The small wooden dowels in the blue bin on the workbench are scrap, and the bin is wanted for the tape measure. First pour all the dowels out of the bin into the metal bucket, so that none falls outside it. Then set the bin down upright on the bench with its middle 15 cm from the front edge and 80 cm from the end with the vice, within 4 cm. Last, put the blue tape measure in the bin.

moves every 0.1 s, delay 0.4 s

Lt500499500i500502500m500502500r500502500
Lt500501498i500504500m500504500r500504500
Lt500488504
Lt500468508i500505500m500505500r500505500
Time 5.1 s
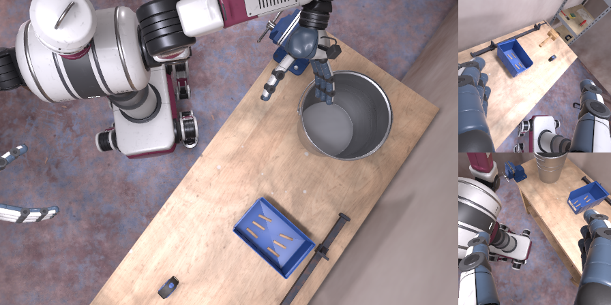C583 R396697260569564534543501410126t500425645i523574647m500574647r477574647e306698288 L536704308486555418407465492126t500576645i523426647m500426647r477426647e468675334

Lt500468508i500506500m500506500r500506500
Lt500464505i500507501m500507501r500507501
Lt500464500i500507500m500507500r500507500
Lt500464497i500507500m500507500r500507500
Lt500465493i500507500m500507500r500507500
Lt500469489i500506499m500506499r500506499
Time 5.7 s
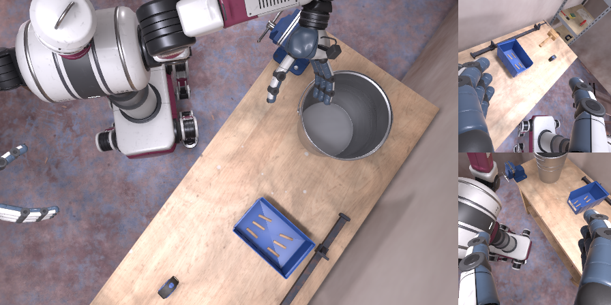C583 R396697260569564534543501410126t500425645i523574647m500574647r477574647e306698288 L536704308486555418407465493104t500555651i523433647m500433647r477433647e468675334

Lt500475488
Lt500481487
Lt500485485i500501500m500501500r500501500
Lt500488484
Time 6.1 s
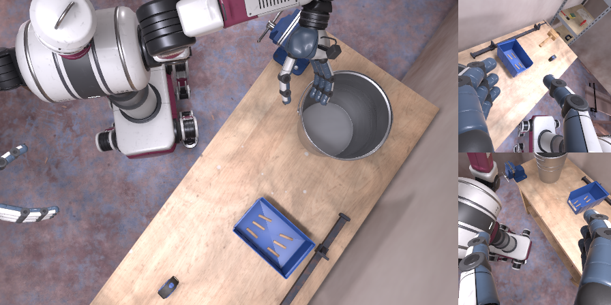C583 R396697260569564534543501410126t500425645i523574647m500574647r477574647e306698288 L536704308486555418407465493053t500513650i523442647m500442647r477442647e468675334

L500501499t500491487
L502506496502502499500
L505515490505506497500
L509525482508510495500e514504493
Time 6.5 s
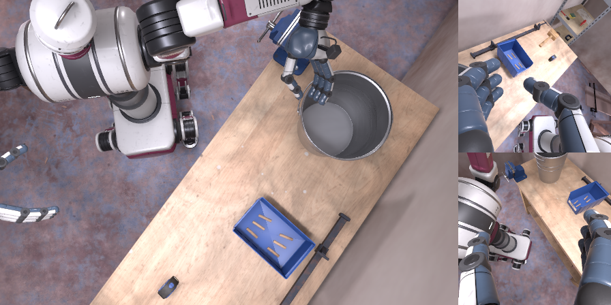C583 R396697260569564534543501410126t500425645i523574647m500574647r477574647e306698288 L536704308486555418407465493027t500490635i523446646m500446646r477446646e468675334

L512536476510515494500e518506491
L512545472511519492500e523509487
L512553469512524490500e526512484
L511559467511529488500e529515483
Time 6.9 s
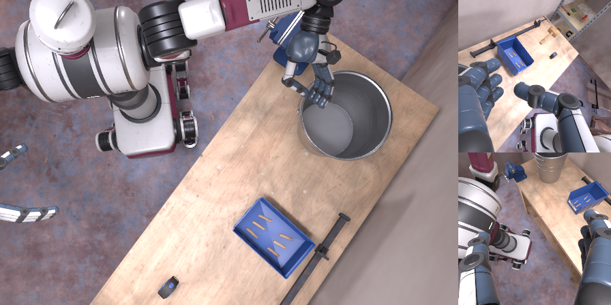C583 R396697260569564534543501410126t500425645i523574647m500574647r477574647e306698288 L537709305483559421405468497020t500483625i523446646m500446646r477446646e471676332

L509565465509534487500e531519482
L507569464507538487500e532522481
L506570463503541487500e533525482
L504568462499543487500e533527484
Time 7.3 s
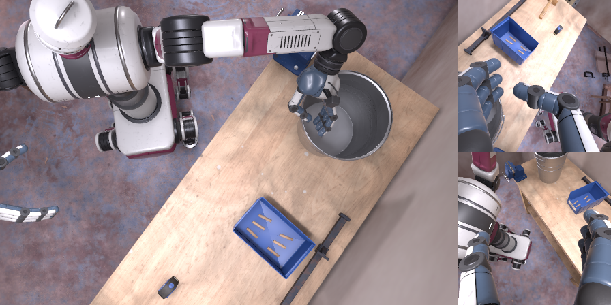C583 R396697260569564534543501410126t500425645i523574647m500574647r477574647e306698288 L542730293469574440405479523020t500483625i523446646m500446646r477446647e483682325

L502566461494544487500e532529486
L501561460490544487500e530529489
L501555460486542488500e529530492
L502548460483540489500e528531494
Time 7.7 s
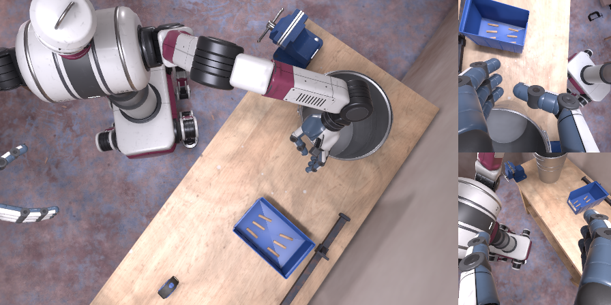C583 R396697260569564534543501410126t500425645i523574647m500574647r477574647e306698288 L544756279458584466425490566020t500483625i523446646m500446646r477446647e494689319

L503541461481536488500e525528497
L505532462480532488500e522525501
L507524465480528489500e520524502
L509518468481523489500e518522503
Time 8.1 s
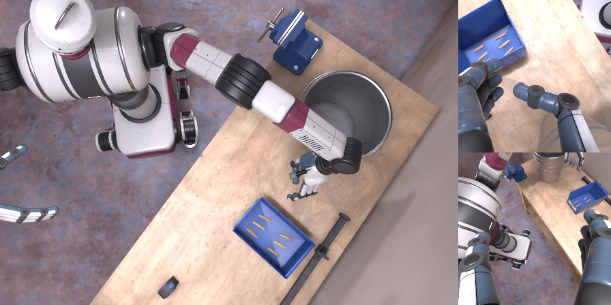C583 R396697260569564534543501410126t500425645i523574647m500574647r477574647e306698288 L545785261457589483488513598020t500483625i523446646m500446646r477446647e511707313

L510513473483519490500e514518505
L509508478486515491500e511514505
L508504484489510493500e509510504
L507502489492506495500e506507504
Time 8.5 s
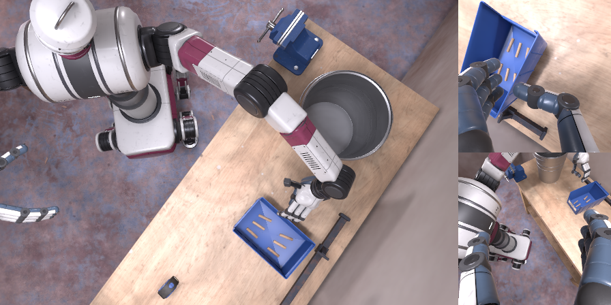C583 R396697260569564534543501410126t500425645i523574647m500574647r477574647e306698288 L547797247462590479532535588020t500483625i523446646m500446646r477446647e518716312

L504501494495503497500
hold
hold
L500500500500500500500
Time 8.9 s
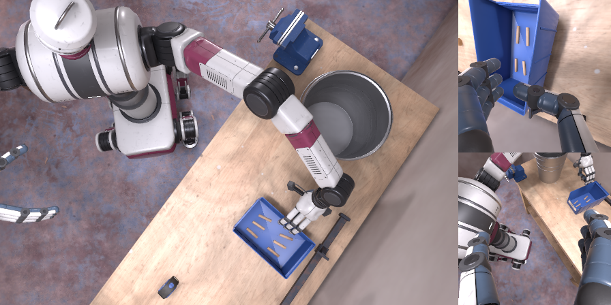C583 R396697260569564534543501410126t500425645i523574647m500574647r477574647e306698288 L551801237467589468556545569020t500483625i523446646m500446646r477446647e523723313

hold
L500503500t500500501
L500509501
L501517502
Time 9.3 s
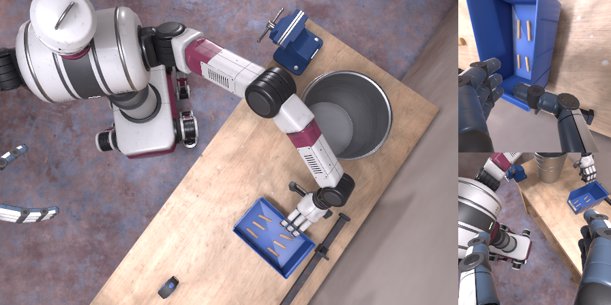C583 R396697260569564534543501410126t500425645i523574647m500574647r477574647e306698288 L552801235469588465559547566020t500483625i523446646m500446646r477446647e524724314

L500526501
L499533500
L498533498
L498530497
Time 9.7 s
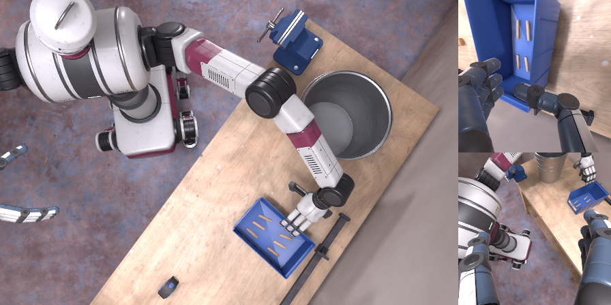C583 R396697260569564534543501410126t500425645i523574647m500574647r477574647e306698288 L552804235468588465559547565020t500483625i523446646m500446646r477446647e524725314

L498525498
L499521498
L499517499
L499513499
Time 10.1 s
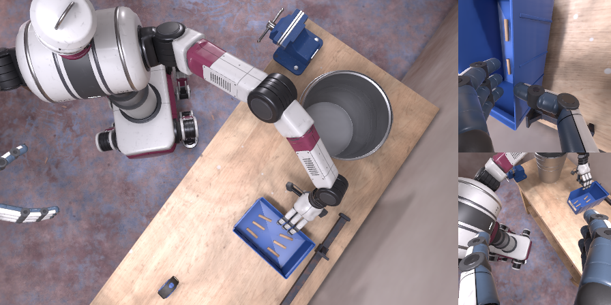C583 R396697260569564534543501410126t500425645i523574647m500574647r477574647e306698288 L552817235468588466559547566020t500483626i523446646m500446646r477446647e526733311

hold
L500502500
hold
hold
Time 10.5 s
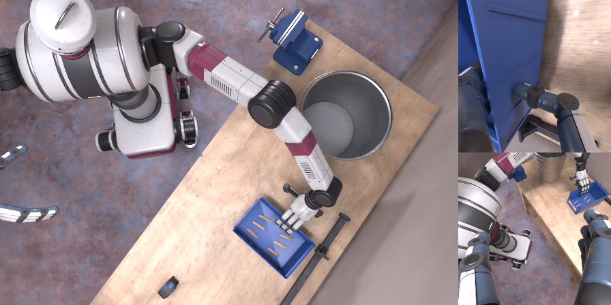C583 R396697260569564534543501410126t500425645i523574647m500574647r477574647e306698288 L551826234468588466559547566020t500483626i523446646m500446646r477446647e526737309

Li500511500m500511500r500511500
Li500513500m500513500r500513500
Li500512501m500512501r500512501
Li500505501m500505501r500505501
Li500501501m500501501
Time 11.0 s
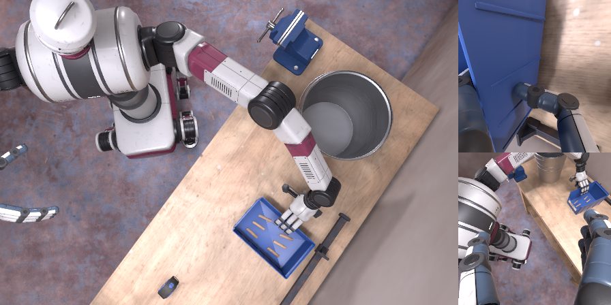C583 R396697260569564534543501410126t500425645i523574647m500574647r477574647e306698288 L551827234468588465559547566020t500483626i523446646m500446646r477446646e526738309

Lt500502502
Lt500502501
Lt500498496
Lt500501498
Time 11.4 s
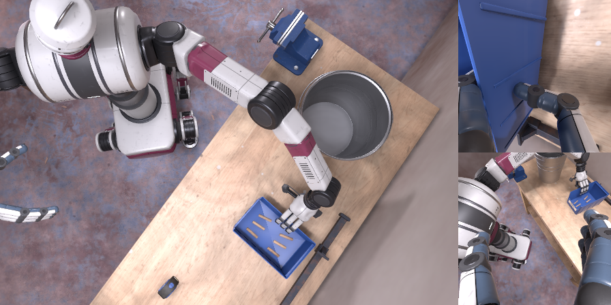C583 R396697260569564534543501410126t500425645i523574647m500574647r477574647e306698288 L551827234468588465559547566009t500483626i523456647m500456647r477456647e526738309

Lt500503500
Lt500506501
Lt500501498
L501501501t500497496
L501498501t500495494
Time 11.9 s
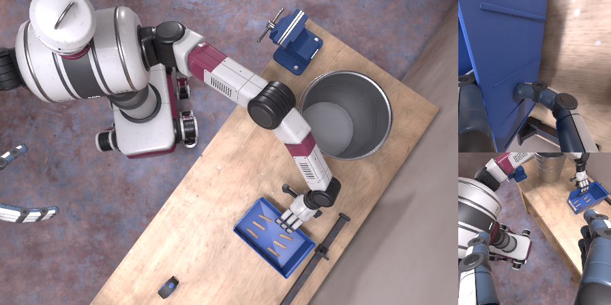C583 R396697260569564534543501410126t500425645i523574647m500574647r477574647e306698288 L551827234469588465559547566013t500486625i523456647m500456647r477456647e526737309

L500493500
L500488500499500500500t500497499m500501500r500502500
L500484500t500499502m500501500
L500482500500499501500
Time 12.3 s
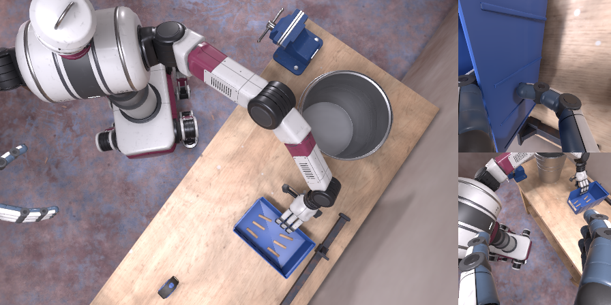C583 R396697260569564534543501410126t500425645i523574647m500574647r477574647e306698288 L551826234468588465559547566012t500485625i523456647m500456647r477457647e526737309

L500482500500499501500t500499498
L500488500t500501498
Lt500503500
Lt500504500
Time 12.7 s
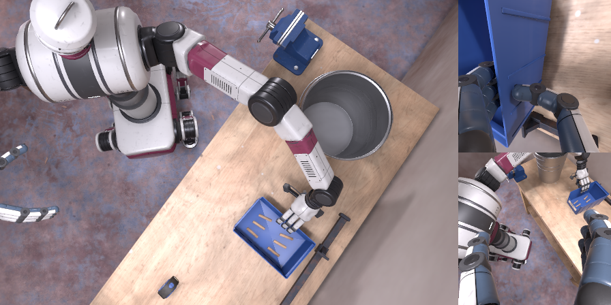C583 R396697260569564534543501410126t500425645i523574647m500574647r477574647e306698288 L551820234468588465559547566009t500483623i523457647m500457647r477458647e526733311

Lt500500497
L500502500t500497495
L499506500
L499512500
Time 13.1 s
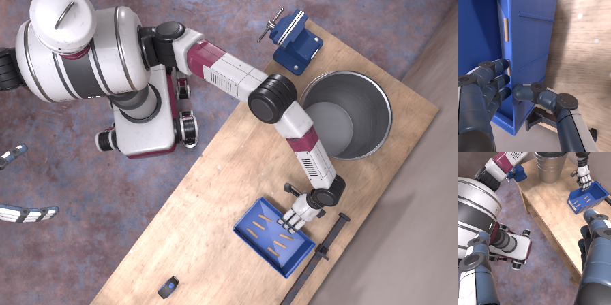C583 R396697260569564534543501410126t500425645i523574647m500574647r477574647e306698288 L551817234468588464558548566010t500485622i523457647m500457647r477458647e526731312

L499515500
L499515499t500499498
L499513499500501500500t500500497
L499510500
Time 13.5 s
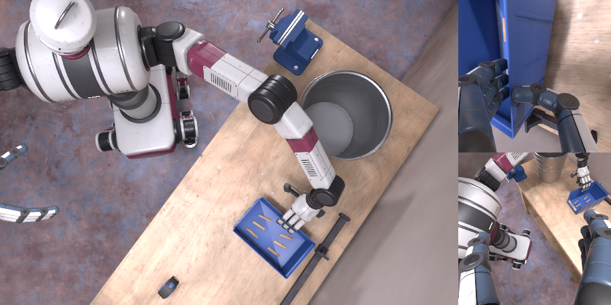C583 R396697260569564534543501410126t500425645i523574647m500574647r477574647e306698288 L551819234468588464558548566008t500483617i523457647m500457647r477458647e526732312

Lt500501498
L500502500t500500498
Lt500500499
Lt500500501
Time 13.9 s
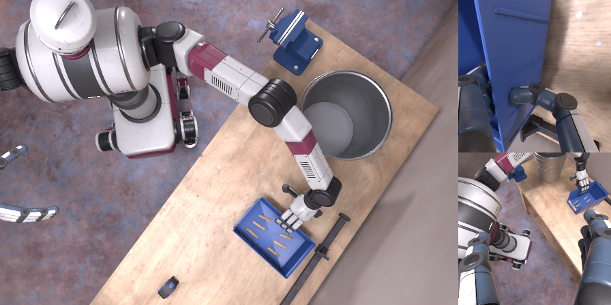C583 R396697260569564534543501410126t500425645i523574647m500574647r477574647e306698288 L550825234468588465559548565007t500482615i523457647m500457647r477458647e526736310

Lt500500502i500509499m500509499r500509499
Lt500500502i500510500m500510500r500509501
Lt500500502i500513499m500513499r500513499
Li500513498m500513498r500513498
Lt500500499i500513498m500513498r500513498
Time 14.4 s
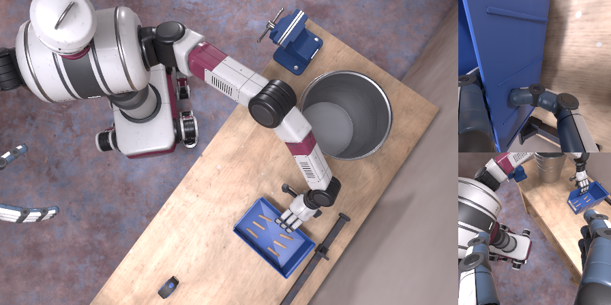C583 R396697260569564534543501410126t500425645i523574647m500574647r477574647e306698288 L550826234468588465559548565006t500482614i523458647m500458647r477460647e526737310

Lt500501498i500513497m500513497r500513497
Lt500503499i500512497m500512497r500512497
Li500512496m500512496r500512496
Lt500501498i500512496m500512496r500512496
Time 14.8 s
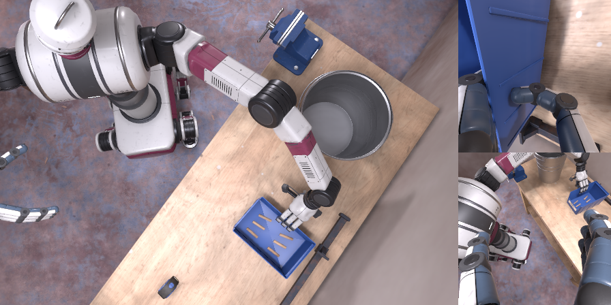C583 R396697260569564534543501410126t500425645i523574647m500574647r477574647e306698288 L550825234468588465559548565000t500483616i523471646m500471646r477471646e526736310

Lt500498495i500512496m500512496r500512496
hold
hold
hold
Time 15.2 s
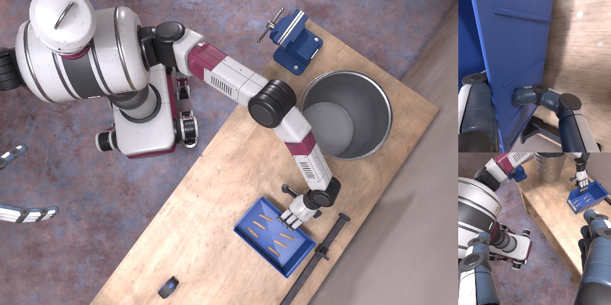C583 R396697260569564534543501410126t500425645i523574647m500574647r477574647e306698288 L550825234468588465559548565000t500487615i523479644m500479644r477479644e526736310

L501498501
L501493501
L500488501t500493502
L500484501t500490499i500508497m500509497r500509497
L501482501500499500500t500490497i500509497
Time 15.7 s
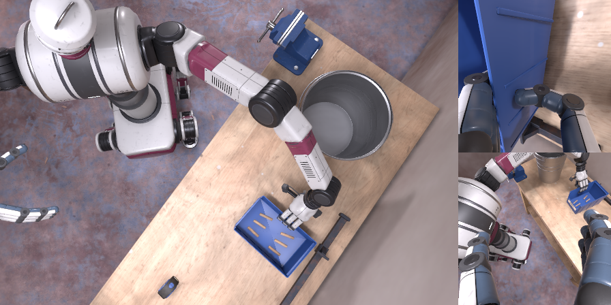C583 R396697260569564534543501410126t500425645i523574647m500574647r477574647e306698288 L550825234467587464559549565000t500487613i523481644m500481644r477481644e527737310

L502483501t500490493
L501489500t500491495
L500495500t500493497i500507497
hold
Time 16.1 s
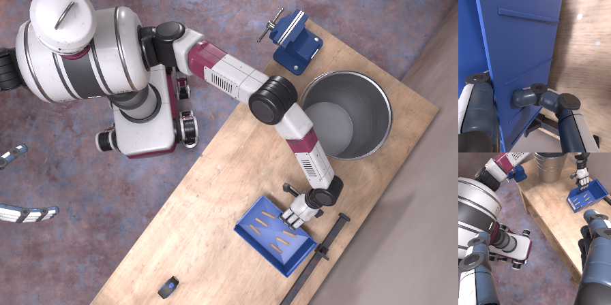C583 R396697260569564534543501410126t500425645i523574647m500574647r477574647e306698288 L550819234468587464558548565000t500484611i523483643m500483643r477483643e527732312

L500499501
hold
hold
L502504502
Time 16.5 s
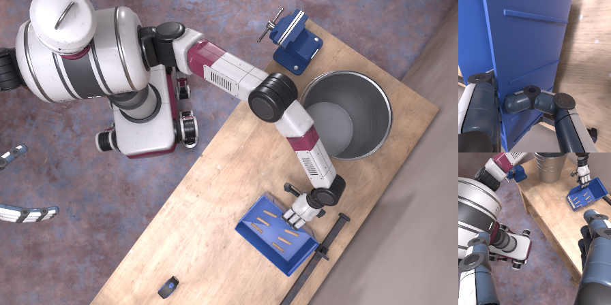C583 R396697260569564534543501410126t500425645i523574647m500574647r477574647e306698288 L551816234468588464558548565000t500479603i523486642m500486642r477486642e526731313

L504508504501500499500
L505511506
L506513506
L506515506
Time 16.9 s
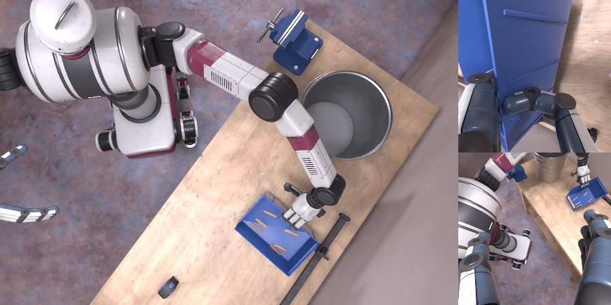C583 R396697260569564534543501410126t500425645i523574647m500574647r477574647e306698288 L551816235468587464558548565000t500479603i523486642m500486642r477486642e527731313

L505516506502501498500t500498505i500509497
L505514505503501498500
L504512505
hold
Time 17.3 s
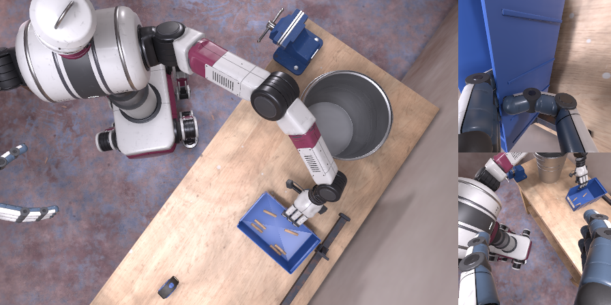C583 R396697260569564534543501410126t500425645i523574647m500574647r477574647e306698288 L553820237467587463558549565000t500478601i523482643m500483643r477483644e528734314

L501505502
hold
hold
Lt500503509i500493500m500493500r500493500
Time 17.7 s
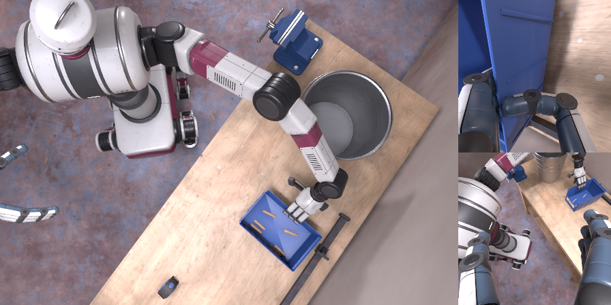C583 R396697260569564534543501410126t500425645i523574647m500574647r477574647e306698288 L555824239467587463558549565000t500478601i523479644m500479644r477480645e529736315

Lt500510518i500489502m500489502r500489502
Lt500510518i500488502m500488502r500488502
Lt500512518i500488502m500488502r500488502
L499501500t500506513i500488501m500488501r500488501
Lt500500506i500487501m500487501r500487501
Lt500495496i500487500m500487500r500487500
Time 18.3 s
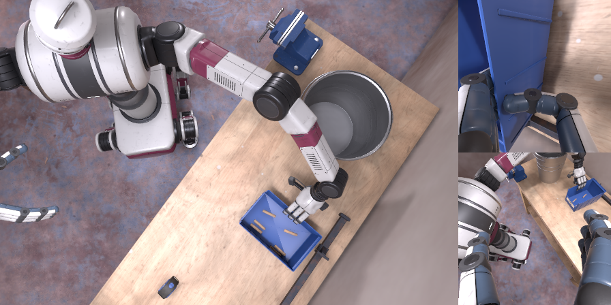C583 R396697260569564534543501410126t500425645i523574647m500574647r477574647e306698288 L555825239468588465559548565000t500481611i523472645m500472646r477472646e529736314

Lt500495495i500487500m500487500r500487500
Lt500496495i500490499m500489499r500489499
Lt500497495m500493499r500493499
L500500499t500498496
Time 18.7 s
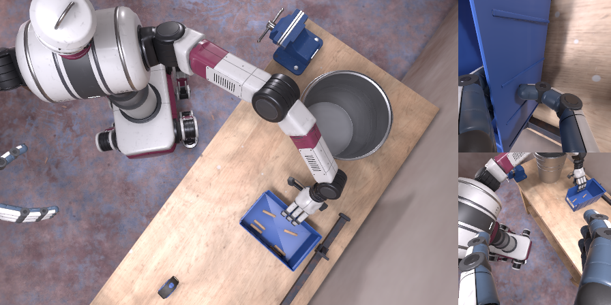C583 R396697260569564534543501410126t500425645i523574647m500574647r477574647e306698288 L555825239469589466559547566013t500488624i523458647m500458647r477458647e529736314

Lt500500502
Lt500500504i500499500
L502501501t500500504
L504501502500499500500t500501504
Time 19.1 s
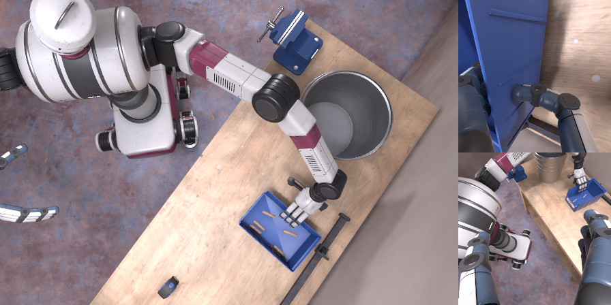C583 R396697260569564534543501410126t500425645i523574647m500574647r477574647e306698288 L555825239469589466559546566019t500483620i523447646m500446647r477447647e529736313

L503501502t500501504
Lt500502504
Lt500501503
hold
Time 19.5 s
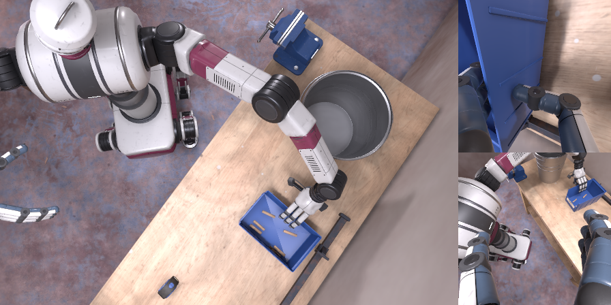C583 R396697260569564534543501410126t500425645i523574647m500574647r477574647e306698288 L555825239469589466559546566020t500483622i523446646m500446646r477446646e529736313

Li500510500m500508500r500510500
Li500513501m500513501r500513501
Lm500510502
Li500513500m500513500r500513500
Li500513499m500513499r500513499
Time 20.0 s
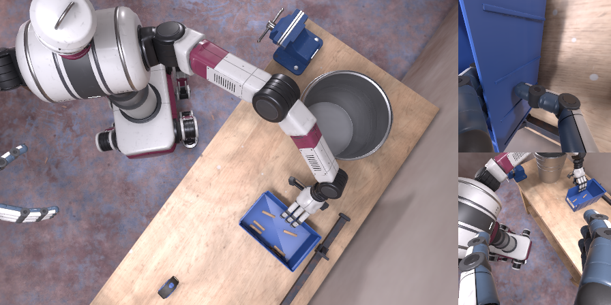C583 R396697260569564534543501410126t500425645i523574647m500574647r477574647e306698288 L556825240469589465559546566021t500485626i523446646m500446646r477446646e529737314

Li500512499m500513499r500512499
Lt500500499i500512498m500512498r500512498
Lt500499497i500512498m500512498r500512498
Lt500501498i500512497m500512497r500512497
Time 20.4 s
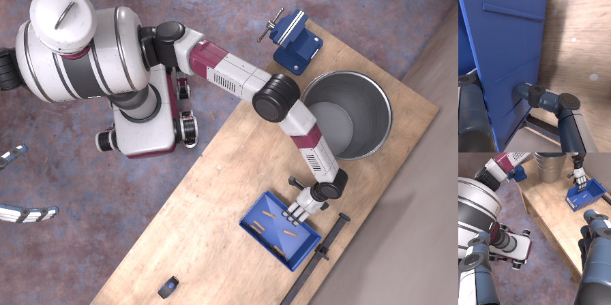C583 R396697260569564534543501410126t500425645i523574647m500574647r477574647e306698288 L556825240469589465559546566010t500485627i523459647m500457648r477459647e529737314

Lt500504500i500512497m500512497r500512497
Lt500505501i500512497m500512497r500512497
Lt500505501i500512497m500512497r500512497
hold
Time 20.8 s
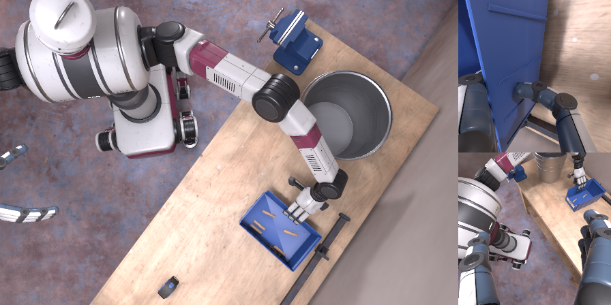C583 R396697260569564534543501410126t500425645i523574647m500574647r477574647e306698288 L556825240469589465559546566000t500485625i523472645m500472645r477472645e529736314

hold
L501500501
L501496501
L500492500
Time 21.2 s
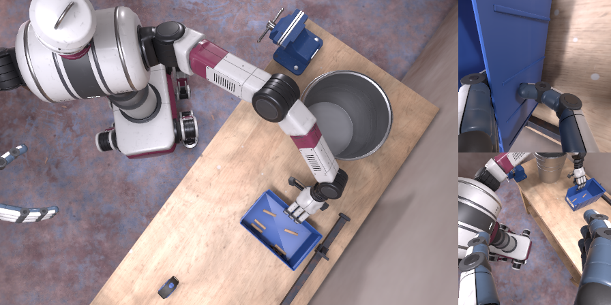C583 R396697260569564534543501410126t500425645i523574647m500574647r477574647e306698288 L556825239469588465559547566000t500490625i523478644m500478644r477478644e529736314

L499488499
L498485498499500500500
L497484497e496489499
L496484495499500501500
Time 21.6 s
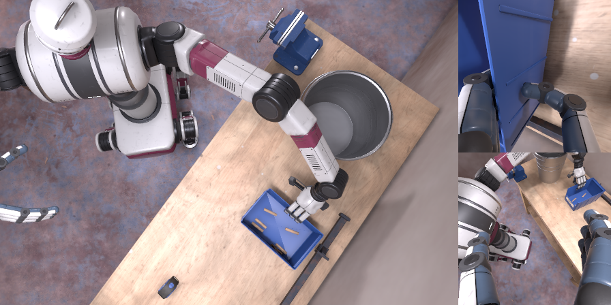C583 R396697259569564534543501410126t500425645i523574647m500574647r477574647e306698288 L556824240469589465559547566000t500493626i523480644m500480644r477480644e529735314

L495486495
L497491497499500501500
L499495499
L500498500498500501500
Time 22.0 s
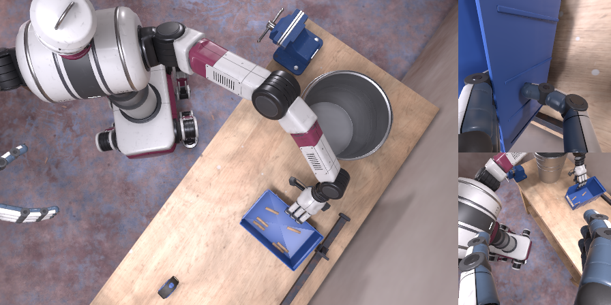C583 R396697260569564534543501410126t500425645i523574647m500574647r477574647e306698288 L555819239469588465559547566000t500493626i523481644m500481644r477481644e528732314

hold
L500499501499500501500
hold
L500499500
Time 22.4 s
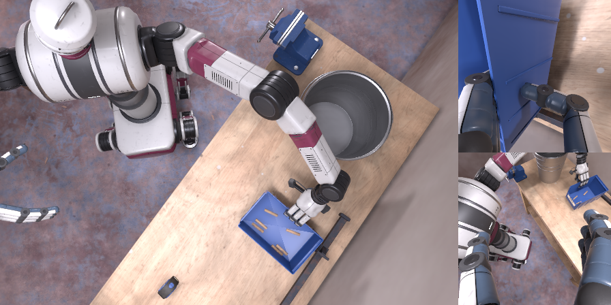C583 R396697260569564534543501410126t500425645i523574647m500574647r477574647e306698288 L554815238468588465559547566000t500492625i523482644m500482644r477482644e527730314

hold
L500499500
hold
hold
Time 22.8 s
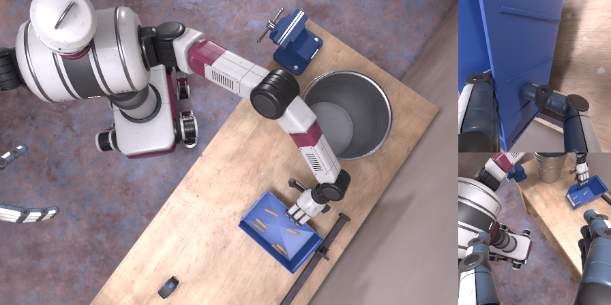C583 R396697260569564534543501410126t500425645i523574647m500574647r477574647e306698288 L554815238468588464558548565000t500493626i523482644m500482644r477482644e527730314

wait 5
L500492501
L500485501
L501478501499499500500
L502472502499498500500
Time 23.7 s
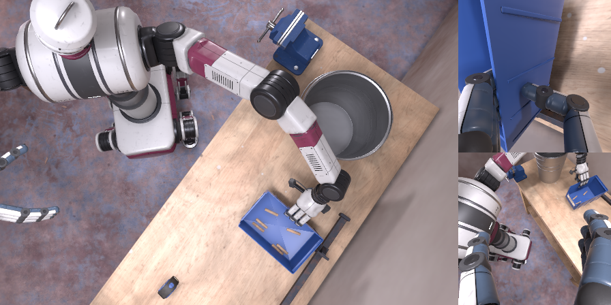C583 R396697260569564534543501410126t500425645i523574647m500574647r477574647e306698288 L554815238468588464558548565000t500493626i523482643m500482643r477482643e527730314

L505463504500496499500
L507456506501494499500
L510451509501491498500
L513449512501488496500
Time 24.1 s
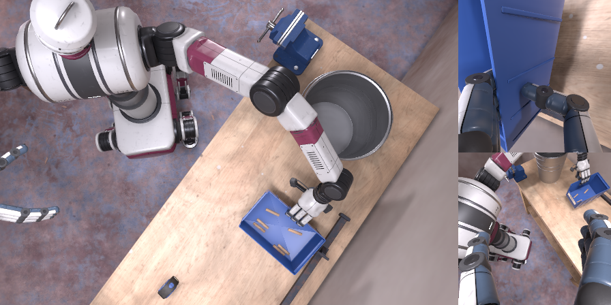C583 R396697259569564534543501410126t500425645i523574647m500574647r477574647e306698288 L555807238469588463558548566000t500493626i523482643m500482643r477482643e526725317

L515449515501486496500
L516450516502485496500
L517453518503483495500
L516455519503482495500
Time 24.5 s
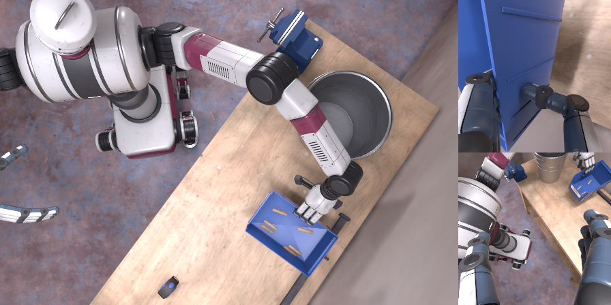C583 R396697259569564534543501410126t500425645i523574647m500574647r477574647e306698288 L558790241476589462552545573000t500493626i523482643m500482643r477482643e524716321

L516458521503482495500
L516462522503483495500e478479502
L516465522504482495500e478482500
L515466522504482495500
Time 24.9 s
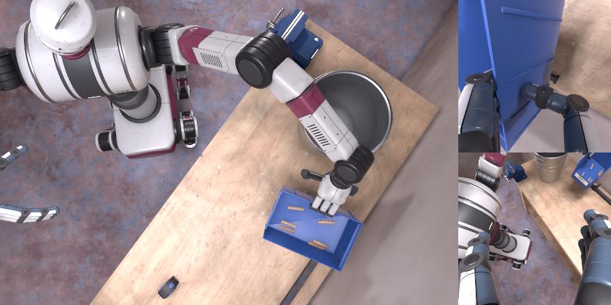C583 R396697259569564534543501410126t500425645i523574647m500574647r477574647e306698288 L567767249494592462533538586000t500493626i523483643m500482643r477482643e515700328

L515468525503482495500
L516470528503482494500
L517472530504483494500
L517474531504483494500
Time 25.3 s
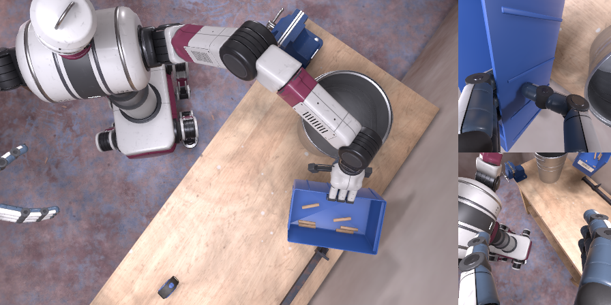C583 R396697259569564534543501410126t500425645i523574647m500574647r477574647e306698288 L574752259510594468512531594000t500493626i523483643m500482643r477482643e507693329

L517477533503482494500
L517479536503482494500
L516481538504483493500
L515483539505483492500
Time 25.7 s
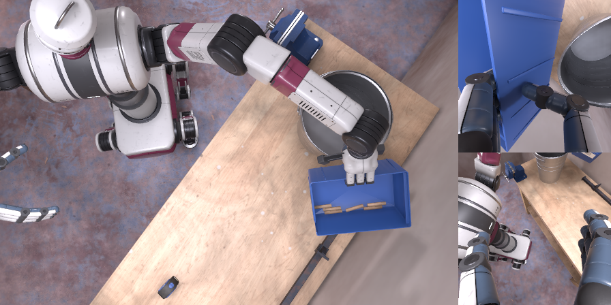C583 R396697259569564534543501410126t500425645i523574647m500574647r477574647e306698288 L582740272525594478489526596000t500493626i523483643m500482643r477482643e501688330

L512485540506484492500
L509486540507484493500
L506487539508484493500
L503488537509484493500
